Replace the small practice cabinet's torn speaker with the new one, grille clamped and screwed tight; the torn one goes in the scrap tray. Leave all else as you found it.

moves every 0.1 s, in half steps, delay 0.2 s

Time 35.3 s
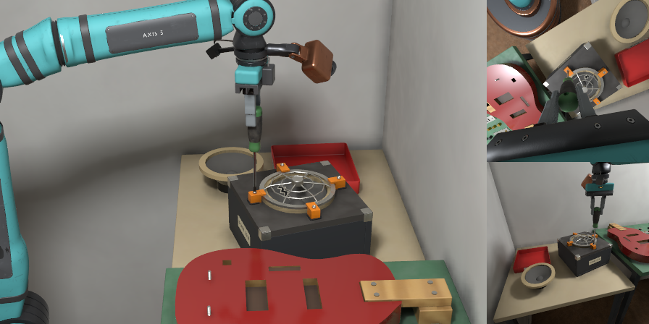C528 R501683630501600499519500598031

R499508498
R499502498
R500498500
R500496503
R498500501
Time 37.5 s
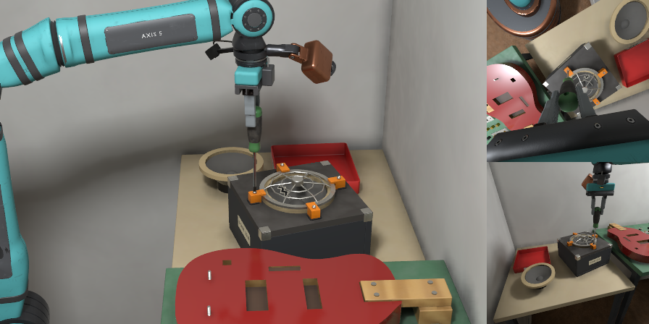C528 R501683629501600500519499598031

R496500505
R497508502
R497510502
hold
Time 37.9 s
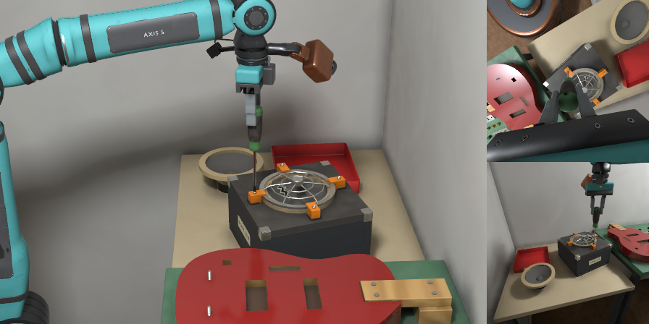C528 R501683630501600499519501598031

hold
hold
hold
R498500501
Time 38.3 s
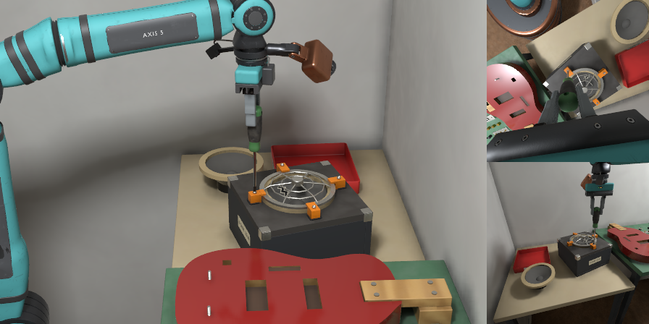C528 R501683630501600499519501598031

R497494500
R499492496
R498494494
R498500494
R498508497
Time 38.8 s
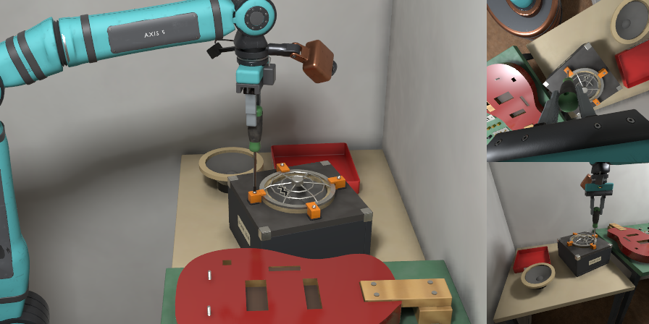C528 R502683630500600499519501598031

hold
hold
R499506498
hold
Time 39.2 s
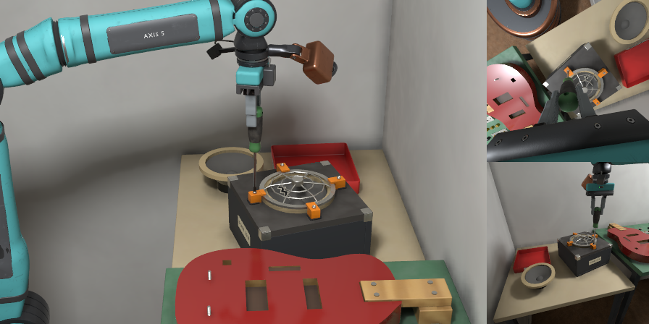C528 R501683629500600500519500598031

hold
R497500500
R497494500
R496492501
R492494503
R492500503
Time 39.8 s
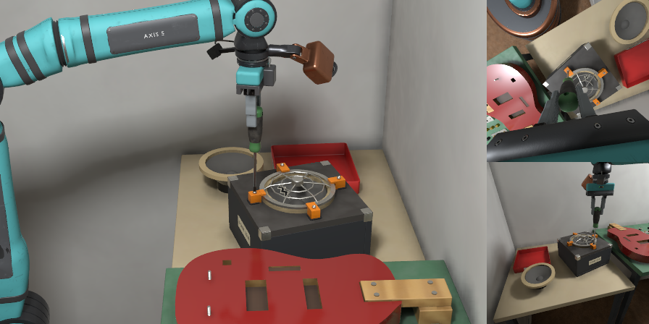C528 R502683629500600501519499598031

R494508502
hold
hold
hold
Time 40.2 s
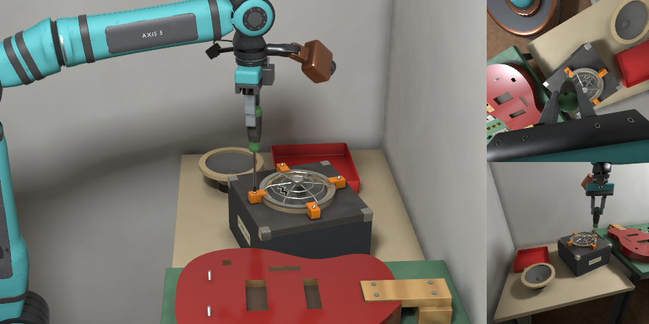C528 R501683629501600500519500598031

R500506500500454503500
R500508500500408503500
R499508498500370503500
R499508498500354503500
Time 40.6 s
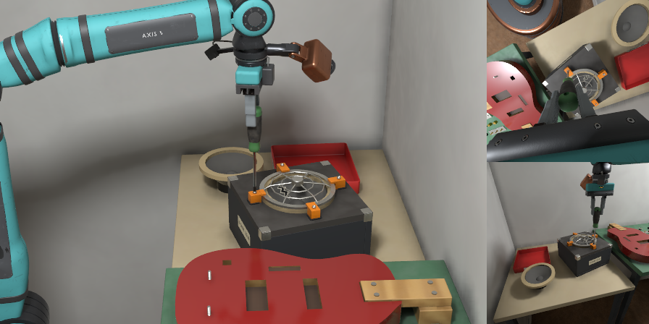C528 R501683629501600500509500600031

R498508497501348502500
R500508497500346503500
R500508497500346503500
R500508497500346503500
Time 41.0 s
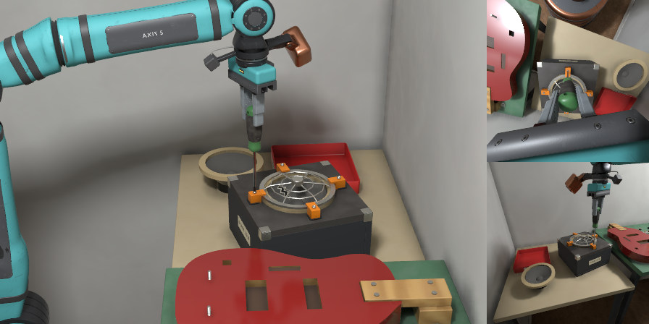C528 R501683629501600500437501578031

R500508497500346503500
R500508497500344503500
R499508498500344503500
R500508500498344501500
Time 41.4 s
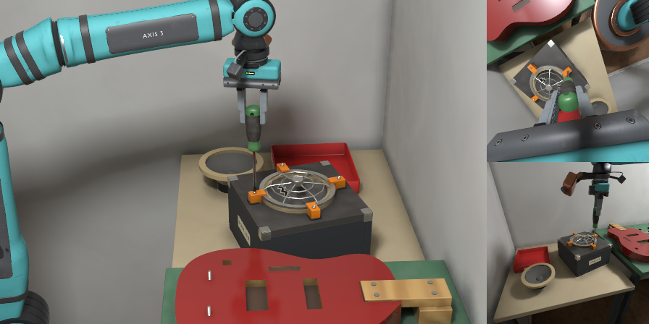C528 R501683629501600500400501506031

R500508500498346501500
R500508500498346501500
R502508499498346501500
R500508500498352501500
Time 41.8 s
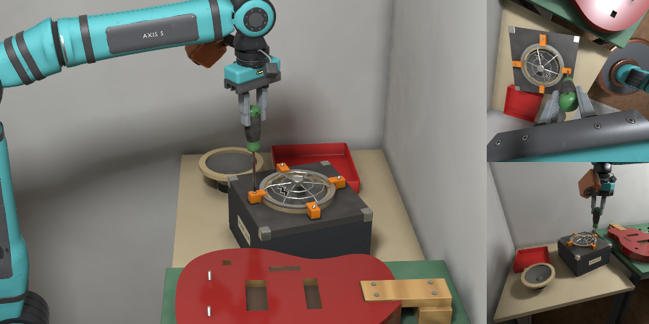C528 R502683629501600500429501430031

R500508500498392501500
R500508500498436501500
hold
hold
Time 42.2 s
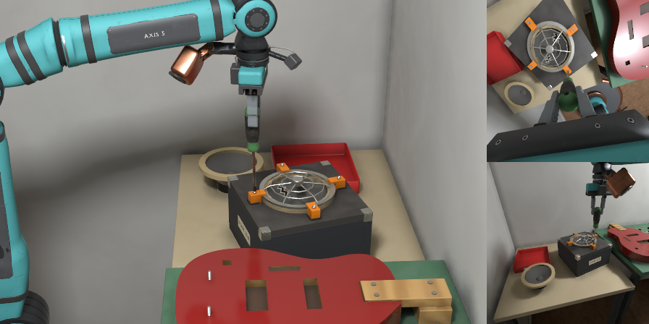C528 R502683629500600501493501400031

hold
hold
R497498500500510500500
R498490501498526501500
R497488500498564501500
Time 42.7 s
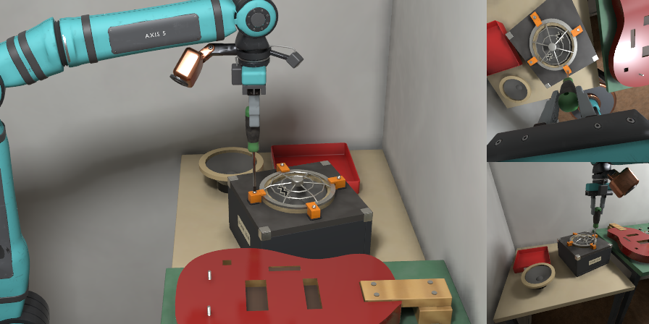C528 R502683629500600500500500400031

R496488501499600498500
R494490499499628498500
R494494499502642499500
R497496500502646499500
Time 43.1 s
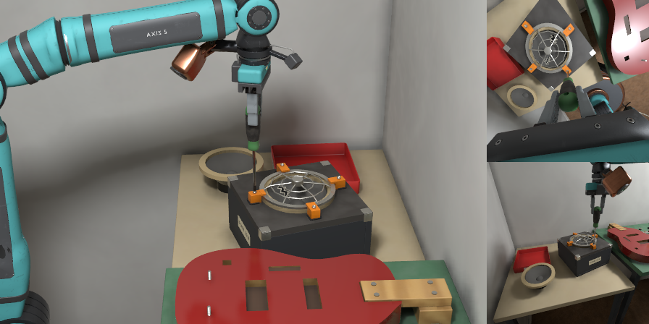C528 R502682629499600500473499404031

R497498500502648499500
R497498500500650500500
R496498501500650500500
R496496501500650500500
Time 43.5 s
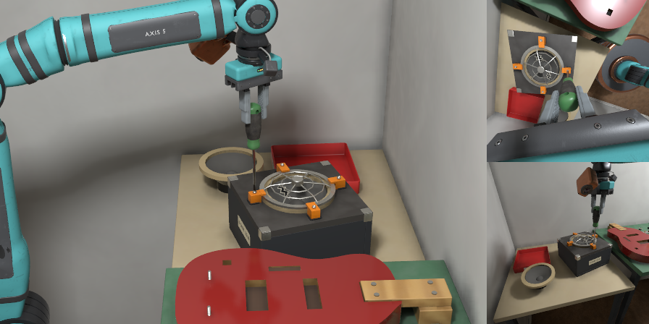C528 R502682629500600500413500450031

R496496501499650498500
R496496501499650498500
R496496501499650498500
R496498501499650498500
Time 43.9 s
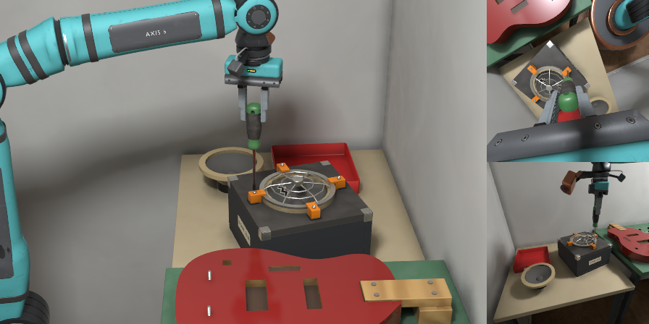C528 R502682629499600500404499529031

R497498500499650498500
R497498500499650498500
R498496501499650498500
R497496502499650498500
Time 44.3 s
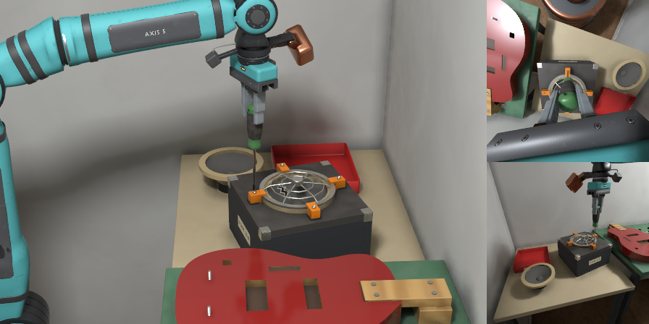C528 R501682629499600500455500590031

R497496502500650500500
R497498502500650500500
R498498501500650500500
R498498501498650501500
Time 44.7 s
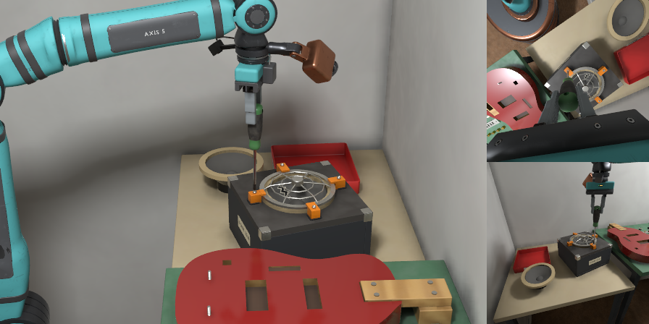C528 R502682629500600500535500594031

R500496500498650501500
R500498500498644501500
R500504500498610501500
R497510500500560500500
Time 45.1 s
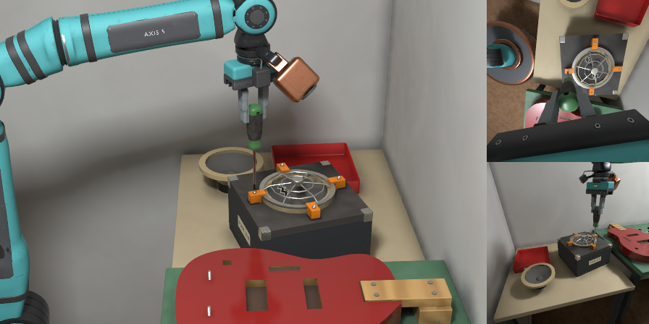C528 R502682630500600500592500539031

R496510501500486500500
R496504501500422500500
R496502501500378500500
R497502500500358500500
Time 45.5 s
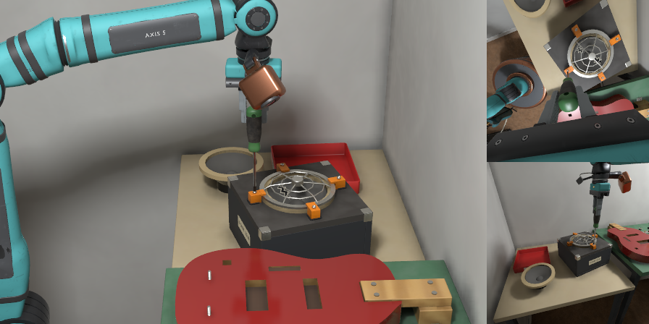C528 R502683630500600500600500497031

R496502498500350500500
R496502498500346500500
R496502498500346500500
R496502498500344500500
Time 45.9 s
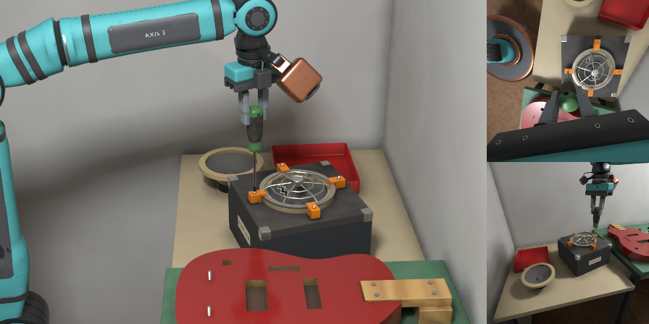C528 R502683630500600500579500561031

R496502498501346502500
R498502497501344502500
R498502497501346502500
R499502498501344502500
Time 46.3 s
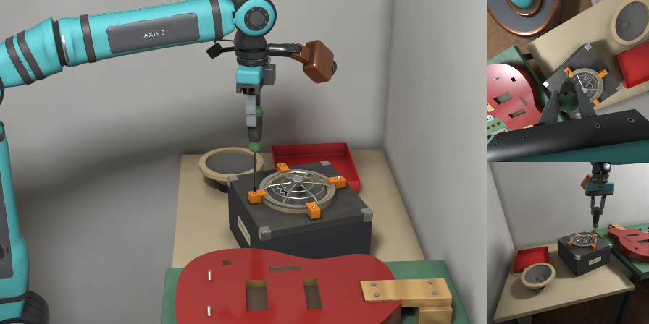C528 R501683630500600500508500600031

R499502498500346500500
R499502498500346500500
R499502498500346500500
R499502498501344502500
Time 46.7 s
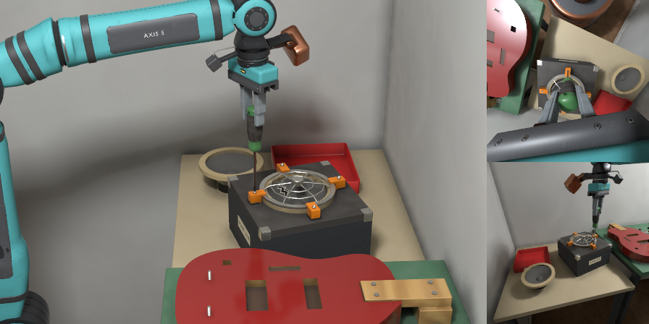C528 R501683629500600500432500573031

R500502500501344502500
R500502500501344502500
R500502500500346500500
R500502500500346500500
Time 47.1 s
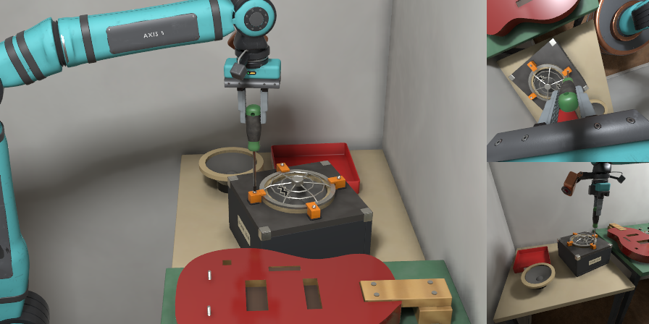C528 R502683629500600500400500499031

R498502501500346500500
R498502501500344500500
R498502501500348500500
R498502501500382500500
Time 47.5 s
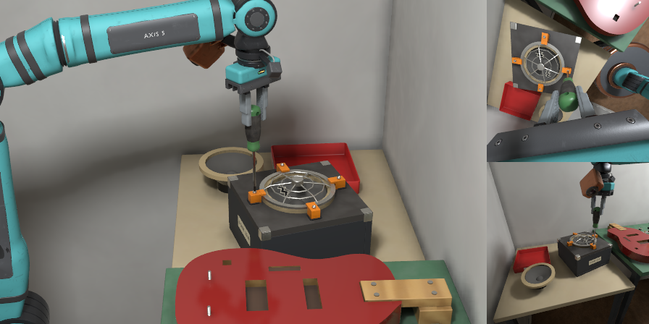C528 R502683629500600500433500425031

R498502501498428501500
hold
hold
R497502500500494500500
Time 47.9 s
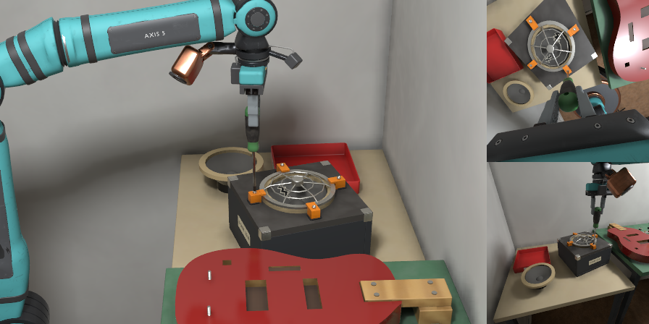C528 R502683629500600500495500400031

hold
hold
R497494500500508500500
R497488500500524500500
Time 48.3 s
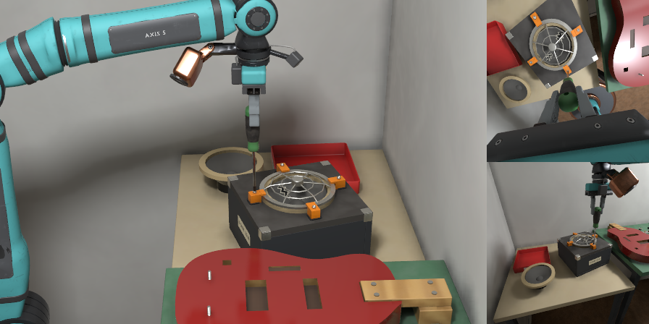C528 R502683629500600500500500400031

R497488500500562500500
R497488500500602500500
R497494500500630500500
R497496500500642500500
